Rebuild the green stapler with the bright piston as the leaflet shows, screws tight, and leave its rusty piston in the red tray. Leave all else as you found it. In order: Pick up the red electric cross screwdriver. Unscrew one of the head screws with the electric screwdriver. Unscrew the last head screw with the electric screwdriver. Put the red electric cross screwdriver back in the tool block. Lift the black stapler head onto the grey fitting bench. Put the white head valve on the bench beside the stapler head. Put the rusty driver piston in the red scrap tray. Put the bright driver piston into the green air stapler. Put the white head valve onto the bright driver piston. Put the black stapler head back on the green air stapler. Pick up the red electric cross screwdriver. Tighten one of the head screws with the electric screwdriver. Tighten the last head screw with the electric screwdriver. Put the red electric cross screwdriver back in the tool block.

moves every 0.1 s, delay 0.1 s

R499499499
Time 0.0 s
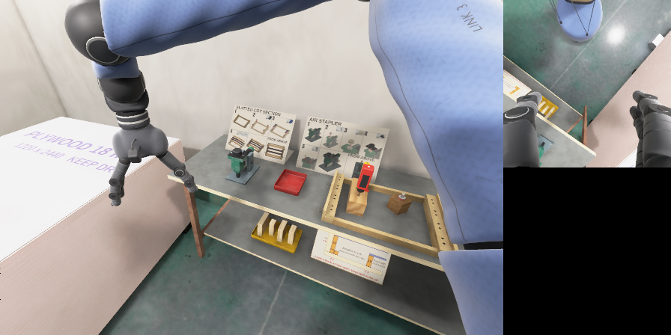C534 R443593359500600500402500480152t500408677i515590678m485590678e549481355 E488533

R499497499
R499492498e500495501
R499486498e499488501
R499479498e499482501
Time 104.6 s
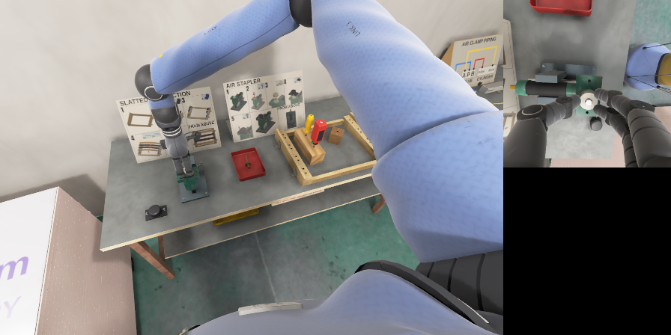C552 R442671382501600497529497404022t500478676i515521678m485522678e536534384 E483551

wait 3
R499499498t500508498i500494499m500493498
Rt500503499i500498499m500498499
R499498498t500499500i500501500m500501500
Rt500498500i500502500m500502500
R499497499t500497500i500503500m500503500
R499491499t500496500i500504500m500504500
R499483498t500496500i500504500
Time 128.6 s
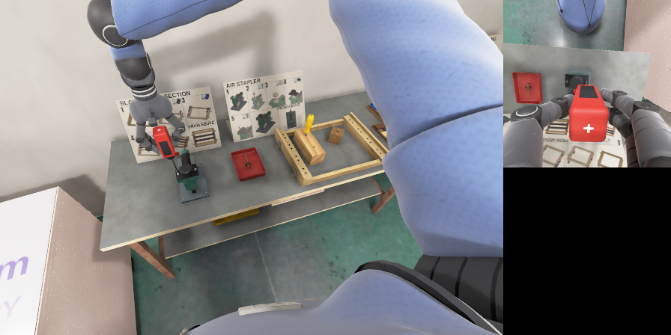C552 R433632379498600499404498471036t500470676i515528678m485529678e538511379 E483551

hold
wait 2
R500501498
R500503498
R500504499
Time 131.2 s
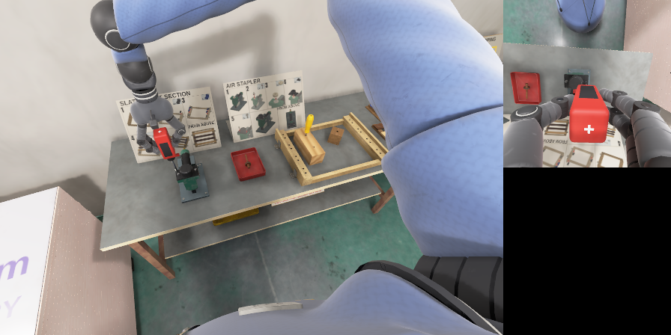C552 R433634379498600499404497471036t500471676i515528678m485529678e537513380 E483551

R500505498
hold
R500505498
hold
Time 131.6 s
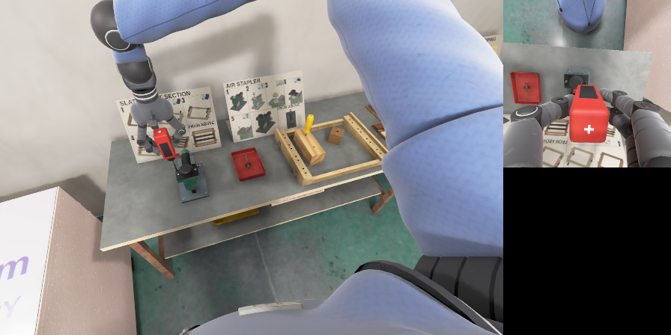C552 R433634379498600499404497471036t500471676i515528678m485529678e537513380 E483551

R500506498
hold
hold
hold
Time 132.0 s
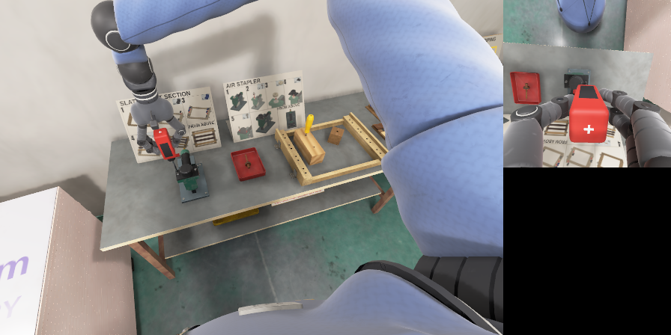C552 R433635379498600499404498471036t500470676i515528678m485529678e537513380 E483551

hold
hold
hold
hold
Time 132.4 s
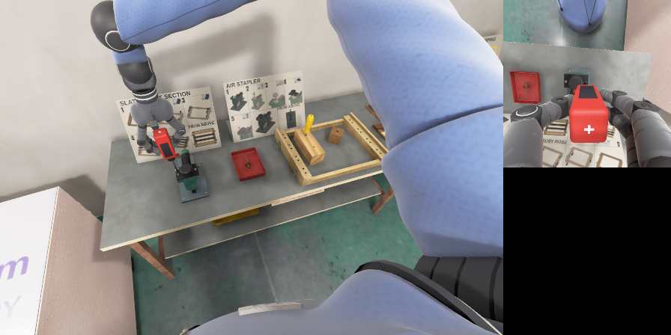C552 R433635379498600499405498470036t500470676i515528678m485529678e537513380 E483551

hold
hold
R500505498500497500500
R500504498500493500500
R500499498500495500500
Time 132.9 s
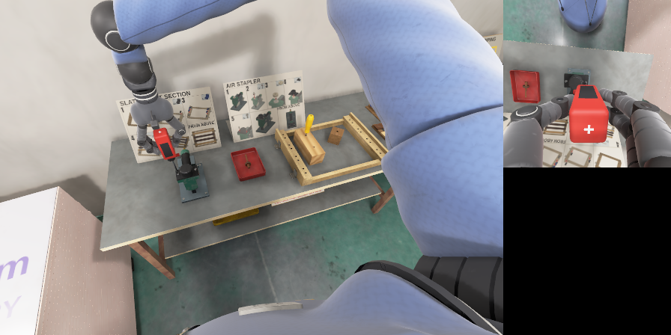C552 R433635379498600499406498467036t500470676i515528678m485529678e537513380 E483551

R500491498
R501479499500501500500
R504469500500503500500
R511474501500504500500e515487498
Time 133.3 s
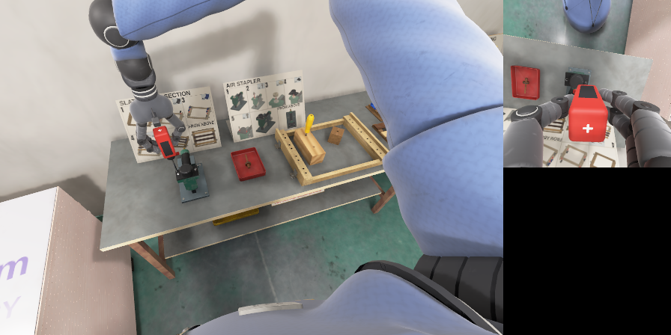C552 R434631379498600499407498463036t500470676i515528678m485528678e538510379 E483551

R518485503500505501500e521493500
R527494507500505500500e528500503
R531498510500506500500e532503504
R526504508500505500500e526504503
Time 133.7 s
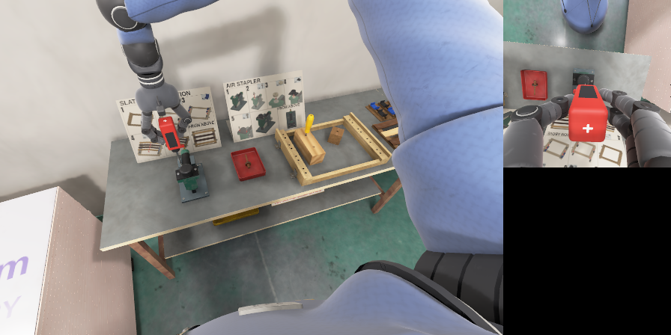C552 R442624381497600499405497469036t500470676i515528678m485528678e548507379 E483551

R517508505500503500500
R507510501
R501509499
R499507498
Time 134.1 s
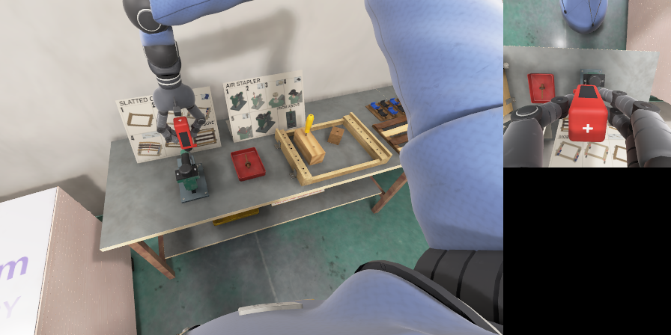C552 R449628384496600499403496474036t500470676i515528678m485528678e555509380 E483551

R499504498
hold
R500499498
hold
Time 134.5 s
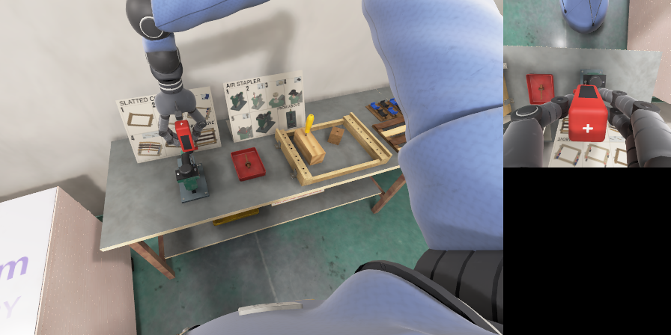C552 R450631384497600499403497474036t500470676i515528678m485528678e555510380 E483551

hold
R499498499
hold
R500499499
R500501498
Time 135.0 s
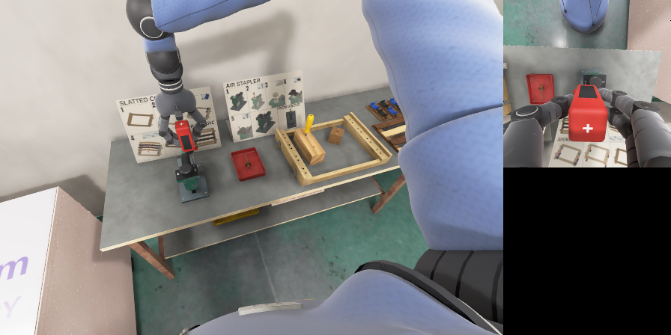C552 R450631384497600499403497474036t500470676i515528678m485528678e555510381 E483551

R501503498
R500503498
R500502498
R499502498
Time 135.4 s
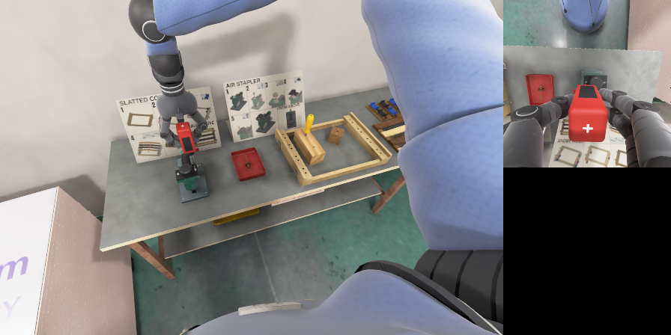C552 R450633383497600499403497474036t500470676i515528678m485528678e555512381 E483551

R499501499
hold
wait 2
R499501498
R499503498
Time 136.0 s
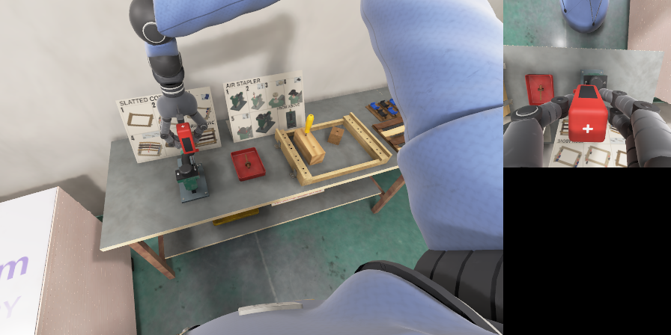C552 R450633384497600499403497474036t500470676i515528678m485528678e555512381 E483551

R499504498
R500505499
hold
hold
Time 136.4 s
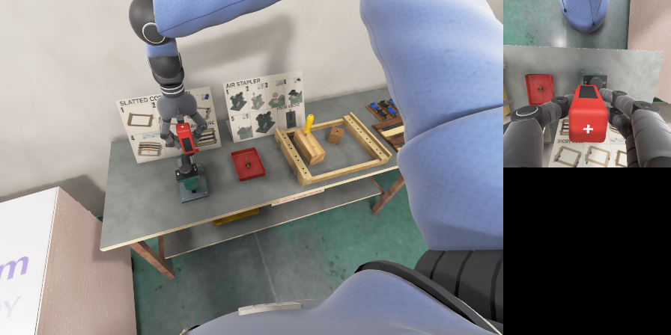C552 R450633384497600499403497474036t500470676i515528678m485528678e555513382 E483551

R499505498
hold
R500505498
R500505498
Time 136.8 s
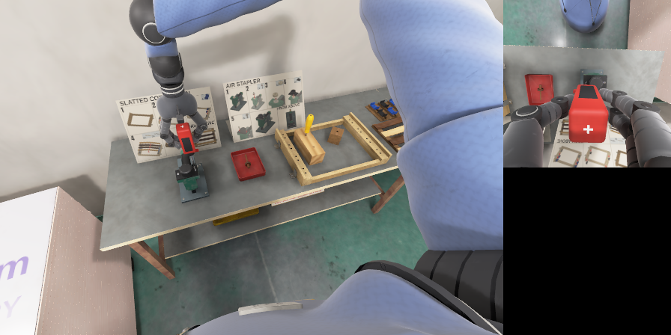C552 R450634384497600499403497474036t500470676i515528678m485528678e554513382 E483551

hold
R500505498
hold
R500505498
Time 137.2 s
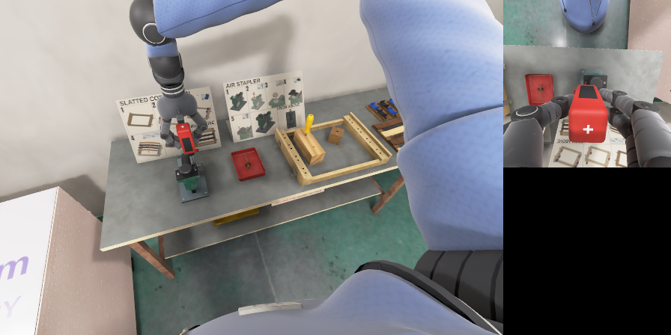C552 R450634384497600499403497474036t500470676i515528678m485528678e555513382 E483551

hold
hold
R500506498
hold
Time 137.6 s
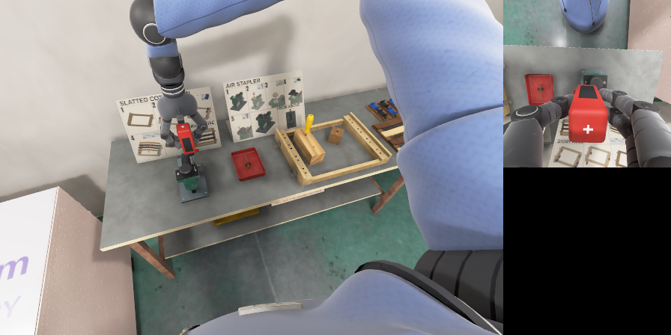C552 R450634384497600499403497474036t500470676i515528678m485528678e555513382 E483551

R500505498
hold
hold
hold
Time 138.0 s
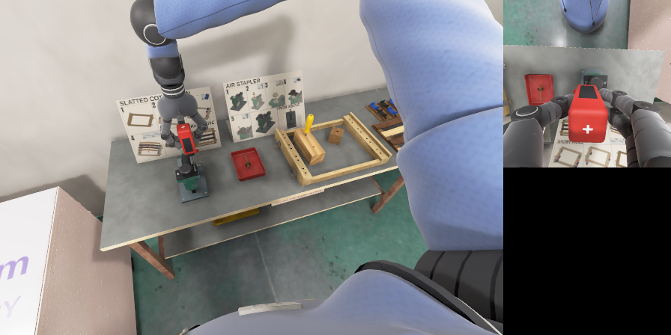C552 R450634384497600499403497474036t500470676i515528678m485528678e555513382 E483551

R499505497
hold
R500505498
hold
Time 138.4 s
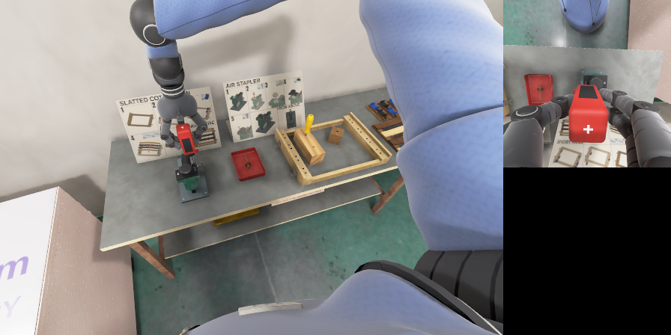C552 R450634384497600499403497474036t500470676i515528678m485528678e554513382 E483551

R500505498
hold
R500506498
hold
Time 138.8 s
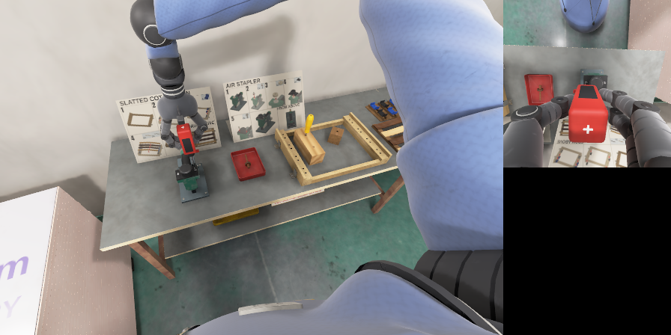C552 R450634384497600499403497474036t500470676i515528678m485528678e555513382 E483551

R500505498
hold
hold
R500505498500501500500
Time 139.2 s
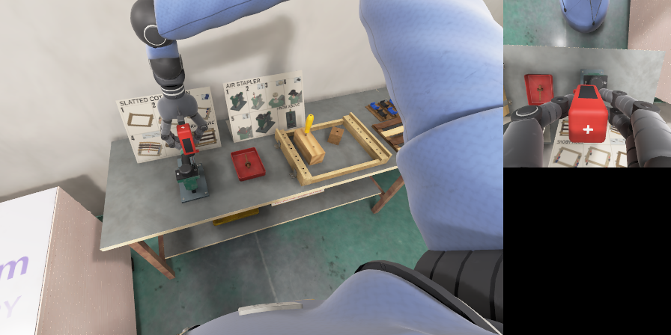C552 R450635384497600499404497474036t500470676i515528678m485529678e555514382 E483551

hold
R500505499
hold
R500505499500499500500
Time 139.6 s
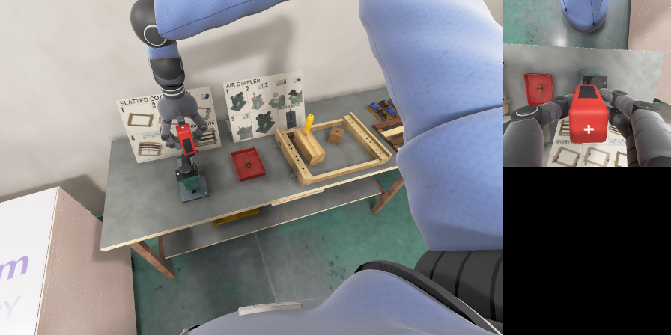C552 R450635384497600500404497473036t500470676i515528678m485529678e555513382 E483551

R500505498500495500500
R500500498500494500500
R500493498
R502481499
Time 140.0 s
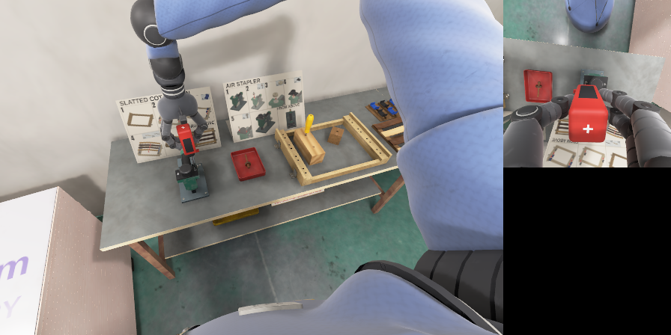C552 R450634384497600499406497466036t500470676i515528678m485528678e555513382 E483551

R505466500500500500500
R516465504e519481494
R530476510e531486495
R542487516500501500500e540494496
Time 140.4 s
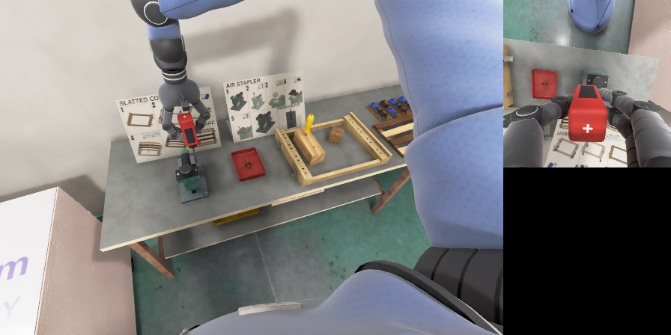C552 R455623385496600499406496466036t500470676i515528678m485528678e560507379 E483551

R549495519e545500496
R550498520500501499500e545503495
R549498519500501499500e544503494
R549498518500501499500e545502492
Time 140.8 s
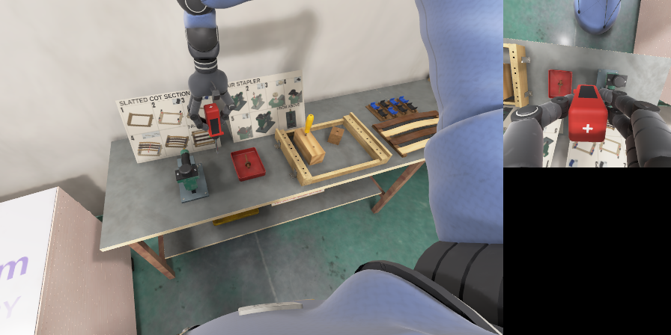C552 R475622394496600499406496467036t500470676i515528678m485528678e578505377 E483551

R550497519500501499500e544503491
R550497519500502499500e542505490
R550497519e541505489
R549498519e539505488
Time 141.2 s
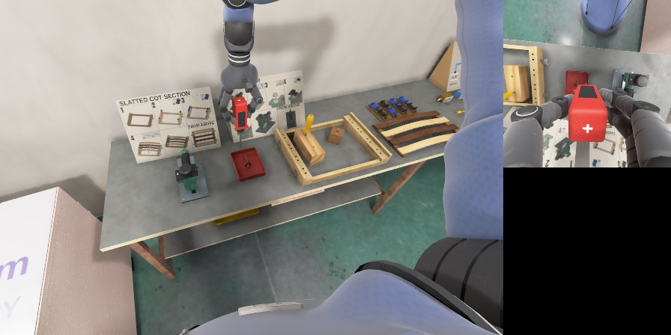C552 R497622402497600499405496469036t500470676i515528678m485528678e598506373 E483551

R550499519500501499500e537505487
R550498519500502499500e536505486
R549497519e534506486
R549497519501501499500e533507486
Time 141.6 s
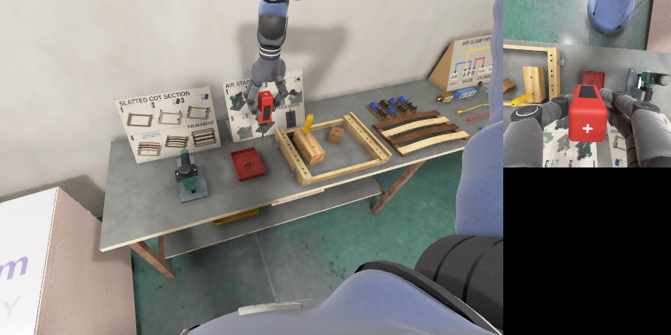C552 R519622411497600498404496471036t500470676i515528678m485528678e614508367 E483551

R549498519501502499500e531507486
R550498519e528506486
R550497519500501499500e527507486
R550497519500501499500e525507486
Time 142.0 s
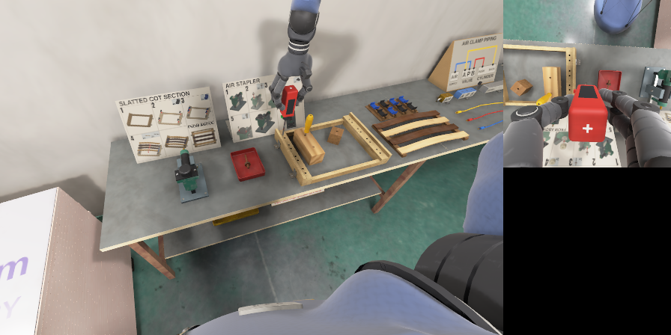C552 R541622419497600499404497472036t500470676i515528678m485528678e628510360 E483551

R549498519e523507487
R549498519501501499500e520507488
R549497519501502499500e519506488
R547502518e516507490
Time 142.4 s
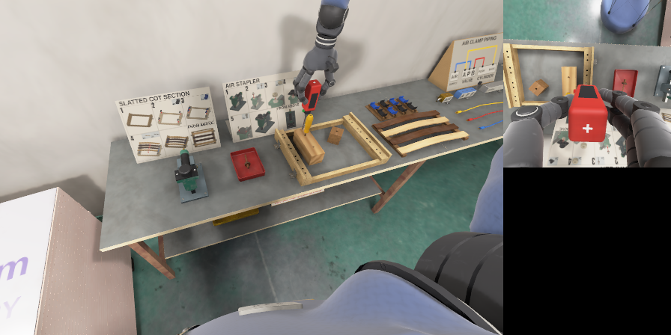C552 R562622428497600499404497474036t500470676i515528678m485528678e638513354 E483551

R543509516
R532522512
R518535506
R506541502e499519507
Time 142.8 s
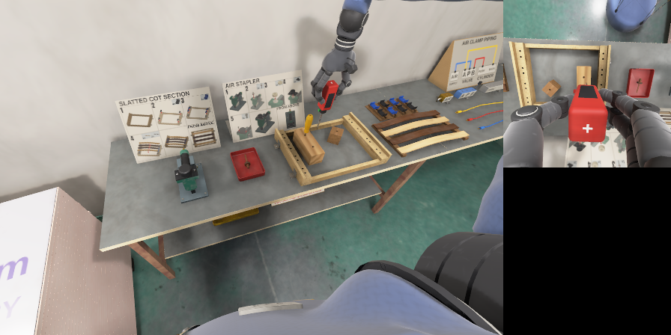C552 R579629435497600499403497475036t500470676i515528678m485528678e644517350 E483551

R500539499e497518508
R498530498e497516507
R498521497e498512505
R498512498e497506504
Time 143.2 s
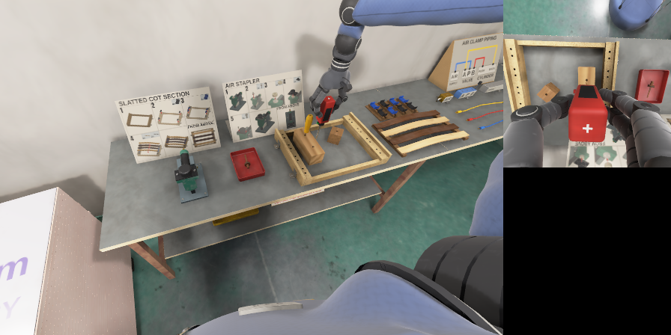C552 R580645435498600499403497475036t500470676i515528678m485528678e643524353 E483551

R499506498e498505503
R499503498
hold
hold
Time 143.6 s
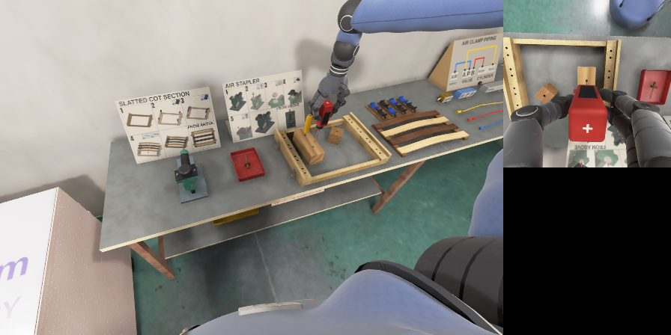C552 R580649435498600499403497475036t500470676i515528678m485528678e643526353 E483551

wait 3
R498497498
R498496498
hold
hold
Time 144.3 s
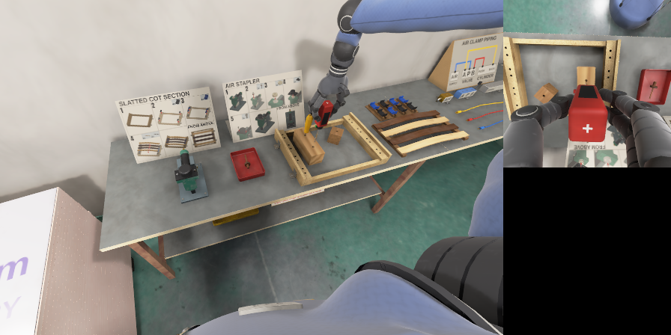C552 R579649435498600499403497475036t500470676i515528678m485528678e643526353 E483551

hold
R498505498500499500500
R496514498500498499500
R496525498500498499500
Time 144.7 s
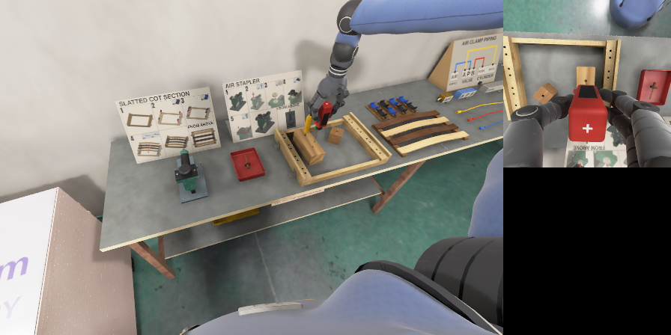C552 R579651435498600499404497474036t500470676i515528678m485528678e643526354 E483551

R498532498500498499500e498527507
R500535498
R500532498
R498522498501500501500
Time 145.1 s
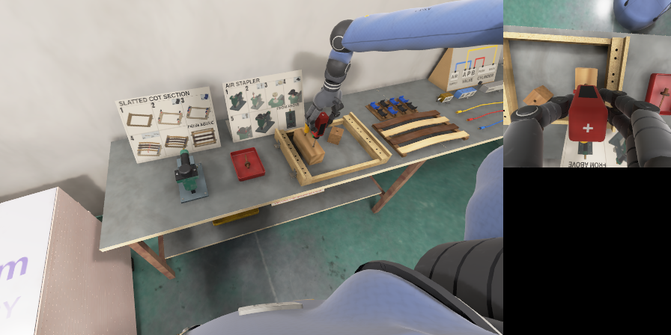C552 R579665434499600498404499472036t500470676i515528678m485528678e641534357 E483551

R498513498
R499507498
R499504498
hold
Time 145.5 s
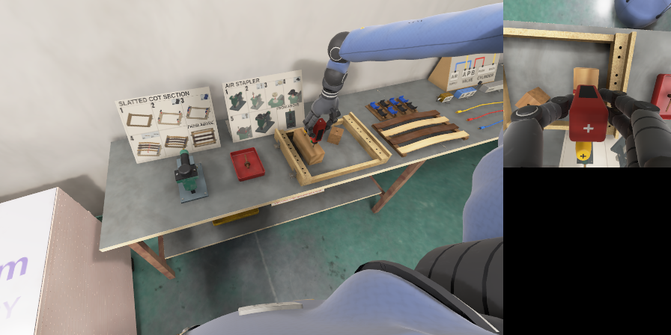C552 R578672434499600499404499472036t500470676i515528678m485528678e641538358 E483551

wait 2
Rt500520494i500484495m500483495
Rt500507498i500494498m500494498
R499497499t500499500i500501500m500501500
R499496499t500498500i500502500m500502500
R499490499t500497500i500503500m500503500
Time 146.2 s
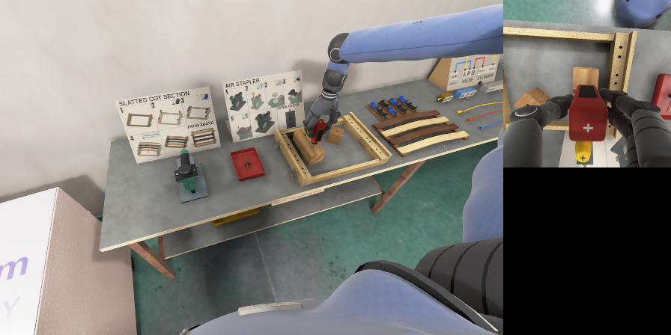C552 R578672434499600499404499472039t500468677i515529678m485530678e641539358 E483551

R499482498t500497500i500504500m500504500
R500469498t500492500i500509500m500509500e503487496
R500459498e503482495
R500451496t500496500e505482493
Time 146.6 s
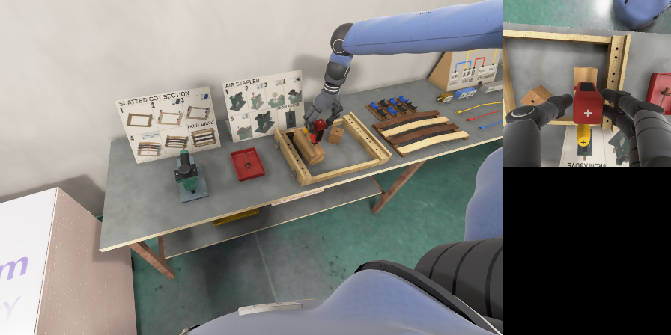C552 R578663434498600500404498472052t500462677i515536678m485536678e642536356 E483551

R501451491t500497500i500503500m500503500e507483491
R505458480t500490500i500511500m500510500
R509468469t500484500i500516500m500516500
R511479465
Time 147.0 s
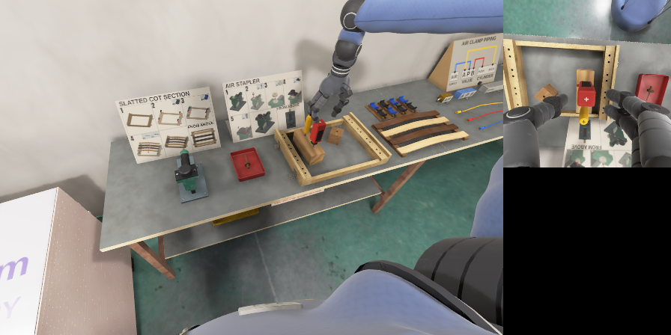C552 R580645429498600500404498472069t500453677i515545678m485545678e647528351 E483551

R509487469
R506493476
R503495484
R502497490
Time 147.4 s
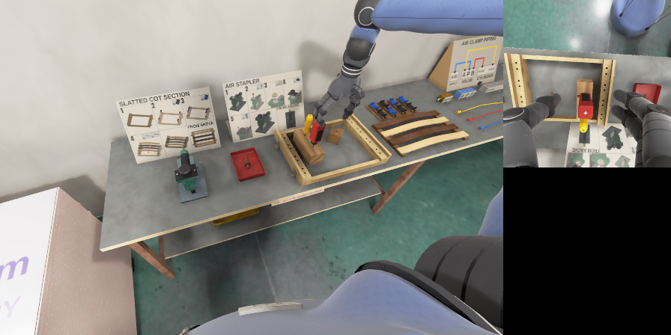C552 R583640418498600500404498472089t500444677i515555678m485555678e656529342 E483551

R501497493
R500498495e500498499
hold
hold
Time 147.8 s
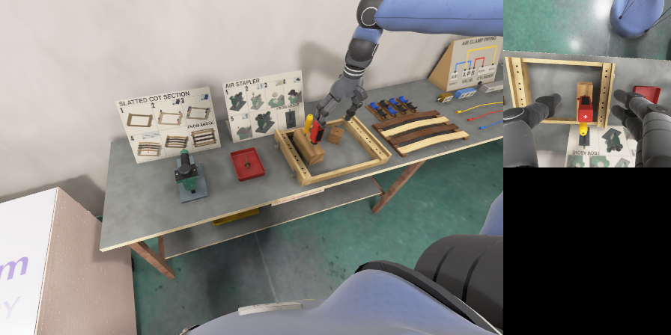C552 R584640415498600499404498472089t500443677i515555678m485555678e658528340 E483551

R499498498
hold
hold
hold
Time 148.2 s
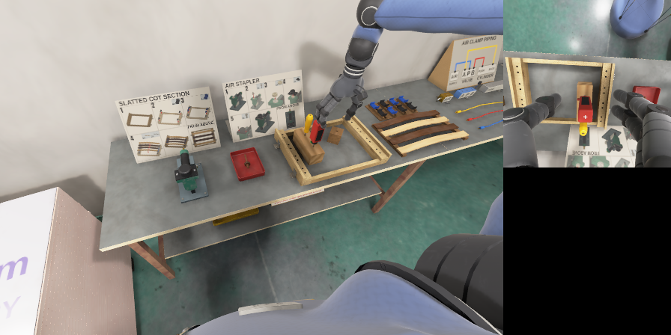C552 R584639415498600499404498472089t500443677i515555678m485555678e658528340 E483551

hold
hold
hold
hold
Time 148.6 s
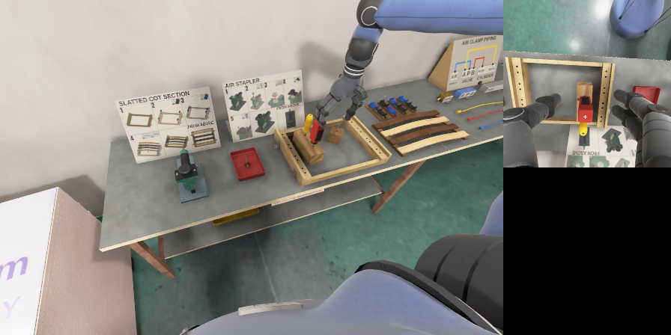C552 R584639415498600499404498472089t500443677i515555678m485555678e658528340 E483551

done
